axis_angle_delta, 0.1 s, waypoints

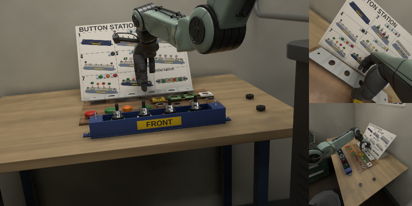R 767 162 56, 0 0 -100, 100 -9 0, 68, tips 19 13 149, 31 100 150, 8 100 150, -13 48 79. Base. Camera -371 326 331, 94 -16 -29, -19 -98 -7

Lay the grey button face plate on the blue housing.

position: 0.8 0.6 -2.6; gripper: 5.6; thumb: 0.0 0.8 0.0; index: 0.0 -0.5 0.0; middle: 0.0 -0.5 0.0; ring: 0.0 0.0 0.0
base: 0.0 0.0 0.0
